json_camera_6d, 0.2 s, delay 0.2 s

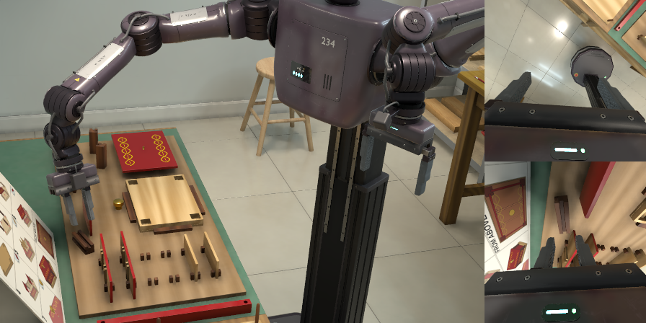R -385 135 1789, 18 96 20, 80 -27 54, 33. L 280 26 1390, -6 87 49, -74 -37 57, 110. Base. Camera 1103, 6 -87 -48
{"right": {"position": [-0.385, 0.135, 1.789], "rotation": [-0.571, -0.062, 0.819, 0.800, -0.265, 0.538], "gripper": 0.033}, "left": {"position": [0.280, 0.026, 1.390], "rotation": [-0.675, 0.323, -0.663, -0.735, -0.368, 0.569], "gripper": 0.110}, "base": [0.000, 0.000, 0.000]}

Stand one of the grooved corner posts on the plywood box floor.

{"right": {"position": [-0.385, 0.148, 1.794], "rotation": [-0.565, -0.064, 0.823, 0.805, -0.262, 0.532], "gripper": 0.033}, "left": {"position": [0.280, 0.026, 1.390], "rotation": [-0.675, 0.322, -0.664, -0.735, -0.368, 0.569], "gripper": 0.110}, "base": [0.000, 0.000, 0.000]}
